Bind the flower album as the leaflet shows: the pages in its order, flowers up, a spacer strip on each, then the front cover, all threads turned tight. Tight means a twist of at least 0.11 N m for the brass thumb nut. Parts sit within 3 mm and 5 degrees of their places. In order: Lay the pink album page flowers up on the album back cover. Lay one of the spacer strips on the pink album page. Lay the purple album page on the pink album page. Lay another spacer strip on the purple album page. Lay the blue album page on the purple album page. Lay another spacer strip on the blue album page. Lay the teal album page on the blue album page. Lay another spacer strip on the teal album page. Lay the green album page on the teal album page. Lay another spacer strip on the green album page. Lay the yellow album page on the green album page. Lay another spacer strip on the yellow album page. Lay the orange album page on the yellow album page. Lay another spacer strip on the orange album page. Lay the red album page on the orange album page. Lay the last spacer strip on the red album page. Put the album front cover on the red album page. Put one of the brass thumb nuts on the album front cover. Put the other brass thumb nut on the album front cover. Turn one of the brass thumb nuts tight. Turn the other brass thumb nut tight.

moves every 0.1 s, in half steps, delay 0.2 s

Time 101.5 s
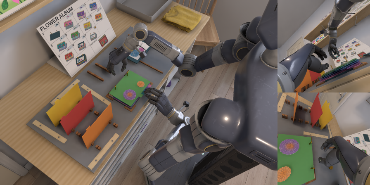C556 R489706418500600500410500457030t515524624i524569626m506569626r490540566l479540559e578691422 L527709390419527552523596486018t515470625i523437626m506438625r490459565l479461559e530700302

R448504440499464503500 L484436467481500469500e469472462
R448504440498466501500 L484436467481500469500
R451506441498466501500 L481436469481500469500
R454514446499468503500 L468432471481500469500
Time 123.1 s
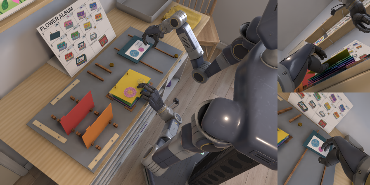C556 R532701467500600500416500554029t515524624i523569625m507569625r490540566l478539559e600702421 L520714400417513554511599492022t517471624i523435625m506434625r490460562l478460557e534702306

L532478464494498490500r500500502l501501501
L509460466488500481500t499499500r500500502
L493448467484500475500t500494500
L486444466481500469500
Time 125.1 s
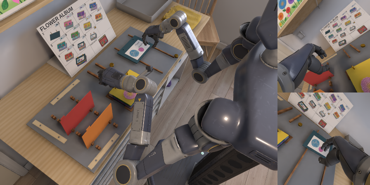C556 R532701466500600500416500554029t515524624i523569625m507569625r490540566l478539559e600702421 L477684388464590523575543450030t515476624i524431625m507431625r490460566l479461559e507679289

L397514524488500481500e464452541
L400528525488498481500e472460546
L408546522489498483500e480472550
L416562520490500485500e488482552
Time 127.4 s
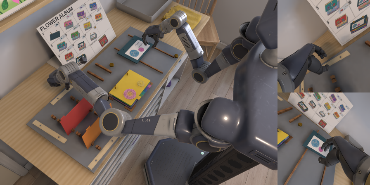C556 R532701466500600500416500554029t515524624i523569625m507569625r490540566l478539559e601701421 L423714401500600500582500443030t515476624i524431625m507431625r490460566l479461559e495659325

L503534501
L502534499
L503532498
L503526498
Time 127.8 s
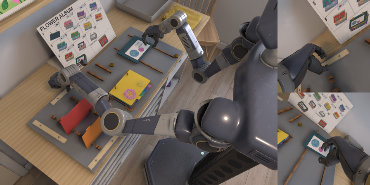C556 R532701466500600500416500554029t515524624i523569625m507569625r490540566l478539559e601701421 L423720401500600500582500443030t515476624i524431625m507431625r490460566l479461559e496661326

L503514498
hold
hold
hold
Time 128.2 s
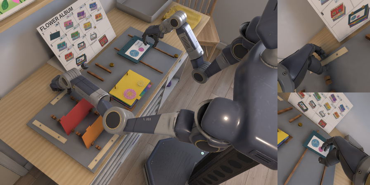C556 R532701466500600500416500554029t515524624i523569625m507569625r490540566l478539559e601701421 L423725401500600500582500443030t515476624i524431625m507431625r490460566l479461559e497663328

hold
Lt501496500i500504500m500505500
hold
Lt500495500i500505500m500505500
Lt500495500i500505500m500505500
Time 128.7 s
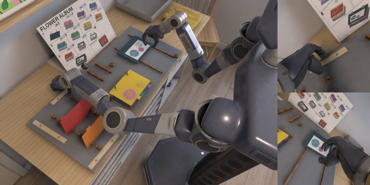C556 R532701466500600500416500554029t515524624i523569625m507569625r490540566l478539559e601701421 L423725401500600500582500443029t515476624i524432625m507432625r490460566l479461559e497663328

Lt500494500i500505500m500505500
Lt501493500i500505500m500505500
L501504497t501492499i500505500m500505500
Lt501491499i500505500m500505500
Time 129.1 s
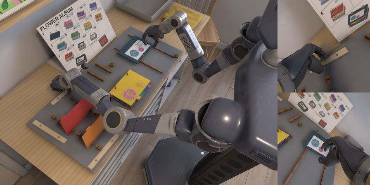C556 R532701466500600500416500554029t515524624i523569625m507569625r490540566l478539559e600701421 L423725401500600500582500443021t514475625i524439625m507439625r490460566l479461559e497663328

Lt500490499i500505500m500505500
Li500505500m499500500
Lt500493499i500503500m500501500
Lt501490498i499502499m500503499r500500499l500500499
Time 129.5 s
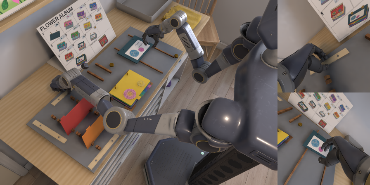C556 R532701466500600500416500554029t515524624i523569625m507569625r490540566l478539559e600701421 L423725401500600500582500443014t515473626i524445626m507444626r490460566l479461559e497663328

Lt501486496i499504498m500506498r500500497l500500497
Lt501488497
Lr500500497l501500497
Lr500500497
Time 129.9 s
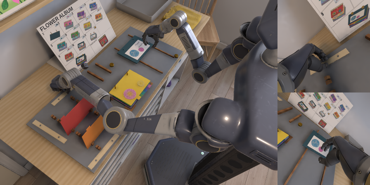C556 R532701466500600500416500554029t515524624i523569625m507569625r490540566l478539559e600701421 L423725401500600500582500443006t515468625i523448625m507445625r490460565l479461558e497663328

Lr500500497l501499498
Lr500500497l500500498
hold
L502498499r500499498l500499498
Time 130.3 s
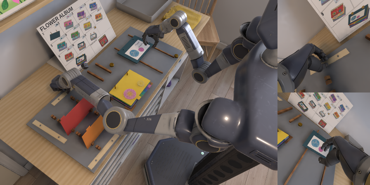C556 R532701466500600500416500554029t515524624i523569625m507569625r490540566l478539559e600701421 L423725401500600500582500443006t515468625i524448625m507446625r490460561l479460555e497663328

L502482499
L509462499500500500500
L524444501499500498500r500499499e487486475
L546438506e486488471
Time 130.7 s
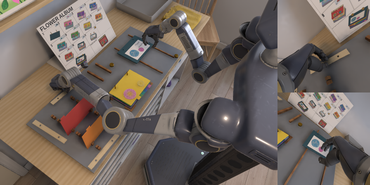C556 R532701467500600500416500554029t515524624i523569625m507569625r490540566l478539559e600701421 L423722401500600500582500443004t514466625i523450624m507444626r490459558l479459553e497662328

L567436513498498497500e490490473
L582442515496498493500
L592454518496498493500
L595470521496498493500
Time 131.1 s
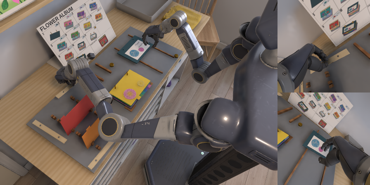C556 R532701466500600500416500554029t515524624i523569625m507569625r490540566l478539559e600702421 L435709403502600499583498444004t514466625i523450624m507444627r490459558l479459552e494660320

L600484520496498493500
L603494521496500493500e505506511
L605500521495500492500e504504518
L604502522495498492500e508506524
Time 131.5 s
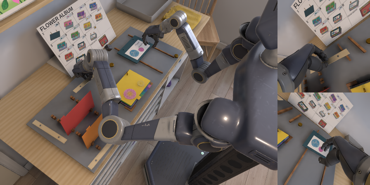C556 R532701466500600500416500554029t515524624i523569625m507569625r490540566l478539559e600702421 L456703408506600496583493445004t514466625i523450624m507444627r490459558l479459552e495661319

L603504521496498493500
L597508520496500493500
L590510519496500493500
L573508515497498495500
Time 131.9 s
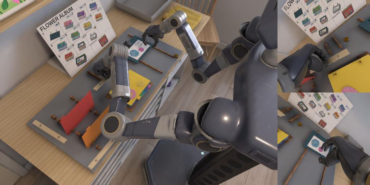C556 R532701467500600500416500554029t515524624i523569625m507569625r490540566l478539559e600701421 L479704413511599493583487446004t514466625i523450624m507444627r490459558l479459552e496663323

L553506509498498497500
L531504504
L512502500499500498500
hold
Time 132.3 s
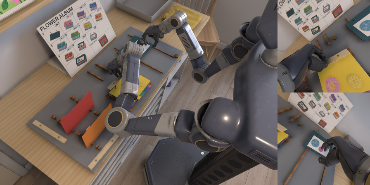C556 R532701467500600500416500554029t515524624i523569625m507569625r490540566l478539559e600701421 L493706416514599491584483448004t514466625i523450624m507444627r490459558l479459552e499666328

hold
L502498499
L502500499501500502500
L502504499500498504500
L502508499501494506500e500500500
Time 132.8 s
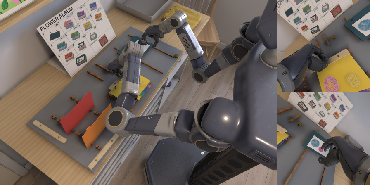C556 R532701467500600500416500554029t515524624i523569625m507569625r490540566l478539559e600701421 L493707416515598491583483448004t514466625i523450624m507444627r490459558l479459552e499666329

L502510499504494507500
L502508499503496505500
L502506499
L502506499
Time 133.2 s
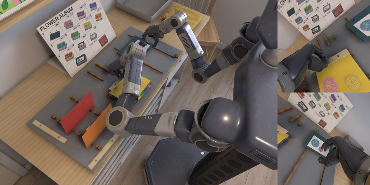C556 R532701467500600500416500554029t515524624i523569625m507569625r490540566l478539559e600701421 L493708416511599493586487450004t514466625i523450624m507444627r490459558l479459552e499667329

L501504497
L502502496
L502502496
hold
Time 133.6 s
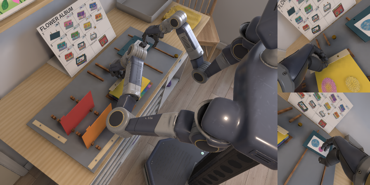C556 R532701467500600500416500554029t515524624i523569625m507569625r490540566l478539559e600701421 L493710416510599493586488451004t514466625i523450624m507444627r490459558l479459552e500667329

L503500498
L503502498
hold
L501504497
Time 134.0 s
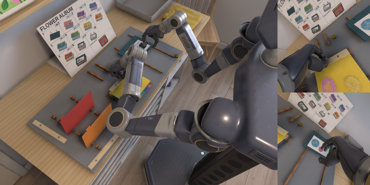C556 R532701467500600500416500554029t515524624i523569625m507569625r490540566l478539559e600701421 L494710416510599493586488451004t514466625i523450624m507444627r490459558l479459552e500668329

L501504497
L500502500
L500500500
hold
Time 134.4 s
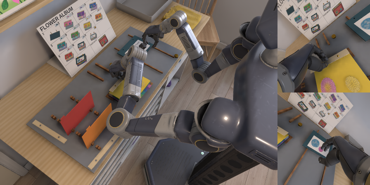C556 R532701467500600500416500554029t515524624i523569625m507569625r490540566l478539559e600701421 L494711416510599493586488451004t514465625i523450624m507443627r490459558l479459552e500668328

hold
hold
hold
L501498497
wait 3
L502504496503500505500
L504510495505500508500
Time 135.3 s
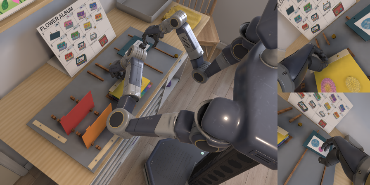C556 R532701467500600500416500554029t515524624i523569625m507569625r490540566l478539559e600701421 L493711416510599493586488451004t514465625i523450624m507443627r490459558l479459552e500668328

L504512495506500510500
L505512497506500513500
L505512497506500513500
L503510498506500510500r499499500
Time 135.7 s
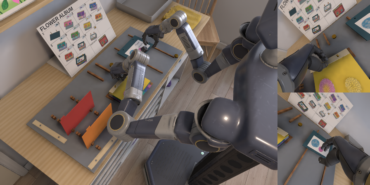C556 R532701466500600500416500554029t515524624i523569625m507569625r490540566l478539559e600701421 L494714416504600497587495450004t514465625i523450624m507443627r490459558l479459552e501670326

L503506498t501497499i500495501m499502498r500500501l500500501
Lt501504500i501487502m500494499r500500502l501502503e497496499
Lt501510500i501483501m500488499r500500505l500501504
Li500486500m500488499r500501504l500501503
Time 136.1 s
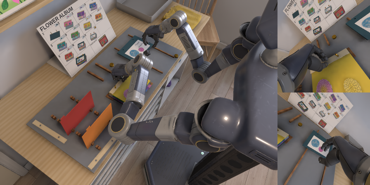C556 R532701467500600500416500554029t515524624i523569625m507569625r490540566l478539559e600701421 L494716416498600500587502450005t515465624i523447625m507443626r490458558l479459553e502672325

Lr500500502
Lm500498500r500500502l500500502
Lr500500502
Ll500500502
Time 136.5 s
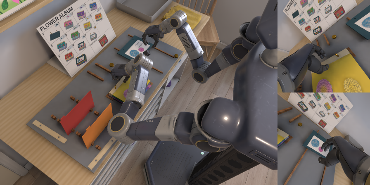C556 R532701467500600500416500554029t515524624i523569625m507569625r490540566l478539559e600701421 L494716416498600500587502450029t515475624i524431625m507431625r490459563l478461557e501672325

Lr500500502
hold
Lr500501501l501500501
L501496497t500495500i500503500m500504500
L501484497i500504500m500505500
L501468497t500495500m500505500
L499448491t500497500i500504500m500504500
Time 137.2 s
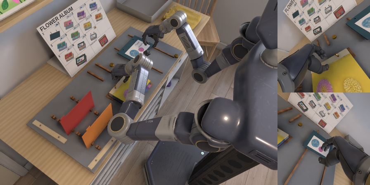C556 R532701467500600500416500554029t515524624i523569625m507569625r490540566l478539559e600701421 L494715416498600500587502450025t515473625i524432625m507433625r490460566l479461560e501672325

L498430482i500500501m500501499e482472494
L491420463t500494499i500502500m500503499r500500498l500500498e477468479
L486420447t500499500i500501500m500501500r499500500l500501500e478472464
L483426435t500495499i500503499m500503500r500500499l500500499e480478453
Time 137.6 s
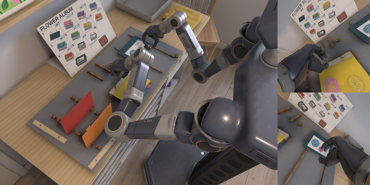C556 R532701467500600500416500554029t515524624i523569625m507569625r490540566l478539559e600701421 L493702413498600500587502450018t516469625i524435626m507437625r490460566l479461560e499668325

L481432427499502498500t499502500i500501500m500499501r500500501l500500501e484480444
L478444419e489488434
L476460413499502498500e496496422
L473478408e506506416
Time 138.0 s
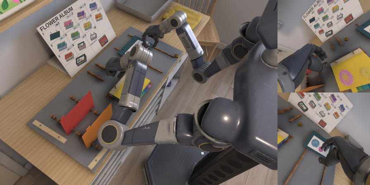C556 R532701466500600500416500554029t515524624i523569625m507569625r490540566l478539559e600701421 L489686398498600500586502450013t515466624i524437625m507439625r490460565l479461559e495662314

L473490404499502498500e517512407
L473496404e525514404
L473500404500502500500e536518407
L475504403e545520410
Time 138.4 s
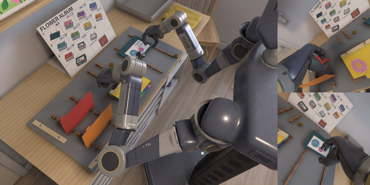C556 R532701466500600500416500554029t515524624i523569625m507569625r490540566l478539559e600701421 L483682378499600500586501448016t515468624i524437625m507438626r490460566l479461560e496663295

L474506405499502498500e553520415
L476508413e554518428
L479510426e549516443
L487508445500502500500e538512460
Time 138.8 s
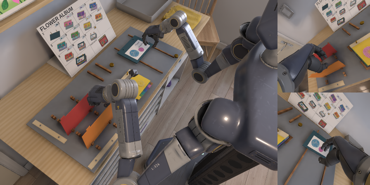C556 R532700466500600500416500554029t515524624i523569625m507569625r490540566l478539559e600701421 L477683356499600500585501447016t515468624i524437625m507438626r490460566l479461560e506668275

L491504463e526506474
L496502482
hold
hold
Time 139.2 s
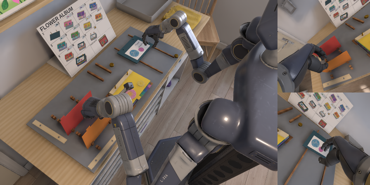C556 R532701466500600500416500554029t515524624i523569625m507569625r490540566l478539559e600701421 L473685345499600500584501446016t515468624i524437625m507438626r490460566l479461560e516671265

hold
L502498499
L502500499
L500512500
L499524503
L499532503
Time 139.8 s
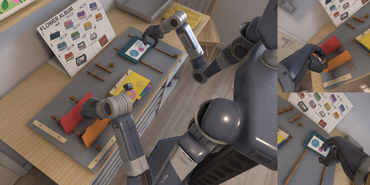C556 R532701466500600500416500554029t515524624i523569625m507569625r490540566l478539559e600701421 L473686345500600500584500446016t515468624i524437625m507438626r490460566l479461560e516671264

L498536501
L500534500
L502526499
L503514501
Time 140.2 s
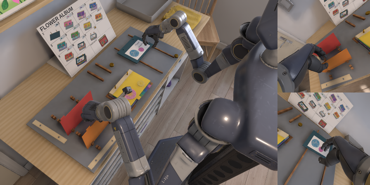C556 R532701466500600500416500554029t515524624i523569625m507569625r490540566l478539559e600701421 L473692346500600500584500446016t515468624i524437625m507438626r490460566l479461560e520675265

hold
hold
Lt500497500i500504500m500505500
Lt500496500i500505500m500506500
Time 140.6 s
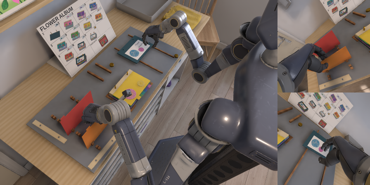C556 R532701466500600500416500554029t515524624i523569625m507569625r490540566l478539559e600701421 L473696346500600500584500446016t515468624i524437625m507438626r490460566l479461560e522677265

Lt500496500i500505500m500506500
Lt500496500i500505500m500506500
Lt500496500i500505500m500506500
Lt500496500i500506500
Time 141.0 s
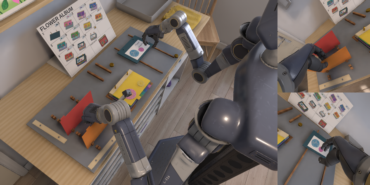C556 R532701466500600500416500554029t515524624i523569625m507569625r490540566l478539559e600701421 L473696346500600500584500446006t515464624i524442625m507444626r490460566l479461560e522677265

Lt500498500i500505500
Lt501487495i498506497m499508496r500500499l500500499
Lt504472487i497512493m498514491r500500497l500500497
Lt506463478i496516490m498519487l501500497
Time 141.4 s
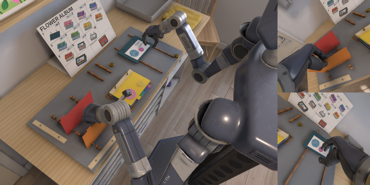C556 R532701466500600500416500554029t515524624i523569625m507569625r490540566l478539559e600701421 L473696346500600500584500446000t515462625i524448626m507448626r490460566l479461560e522677265

Lt505465479r500500497
Lt505465480i496517492m498519488r500500497l501499498
Lm498520488l501499498
L502490499r500500497l500500498
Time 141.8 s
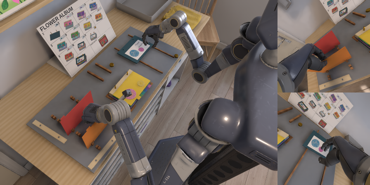C556 R532701466500600500416500554029t515524624i523569625m507569625r490540566l478539559e600701421 L473696346500600500584500446000t514459623i521448624m506449625r490460562l479461556e522677265

L502474499l500500498
L509456506r500499497l500500498e468472506
L518438522e450460515
L531438546l500499498e435458536
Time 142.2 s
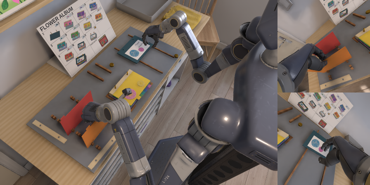C556 R532701466500600500416500554029t515524624i523569625m507569625r490540566l478539559e600701421 L473693346500600500585500447000t515459623i522449625m507449625r490460559l479460554e520676265

L545450568e430462558
L554462582r499499499e432466576
L557468587e436466590
L560476588e446470598
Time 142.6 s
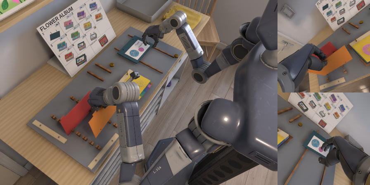C556 R532701466500600500416500554029t515524624i523569625m507569625r490540566l478539559e600702421 L480681358499600500584500446000t515459623i522448625m507449625r490459557l478459551e508668272

L561484589r500498499l500499499e456476603
L562492584503500505500e470480599
L561496575508500514500e484488588
L556500555514500522500e493494564
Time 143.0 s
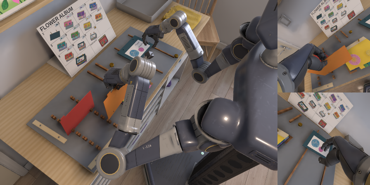C556 R532701466500600500416500554029t515524624i523569625m507569625r490540566l478539559e600701421 L493676378499600500585501447000t515459623i522448625m507449625r490457556l478458551e495661293

L545504526519500526500
L535506507521500529500
L530508503520500532500
L528512504520500532500
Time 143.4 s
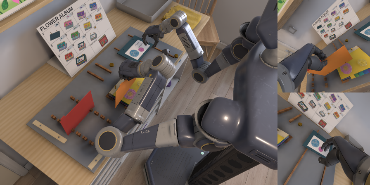C556 R532701467500600500416500554029t515524624i523569625m507569625r490540566l478539559e600702421 L503677388482598511583522448000t515459623i522448625m507449625r490457556l478458550e493659307

L528514504520502532500
L528516506520502532500e503502520
L526520507520500532500e502502529
L525522506520500532500
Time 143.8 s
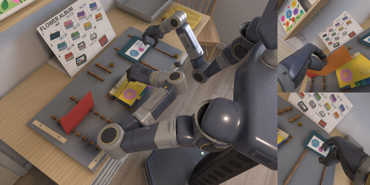C556 R532701466500600500416500554029t515524624i523569625m507569625r490540566l478539559e600701421 L508679390458587526573549453000t515459623i522448625m507449625r490457556l478458550e494662309

L523524507520500532500e516528525
L521526508519500531500e526546515
L521530511519500531500e533558503
L518532510522500531500e536558497
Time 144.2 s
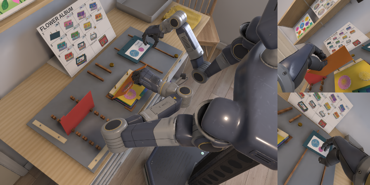C556 R532701467500600500416500554029t515524624i523569625m507569625r490540566l478539559e600701421 L513684392439570538558572462000t515459623i522448625m507449625r490457556l478458550e496665316

L516532511523500533500e537556491
L515534512520500532500e542554488
L514538515520500532500e544552487
L511536514519502531500t504466481m497520487e545548489
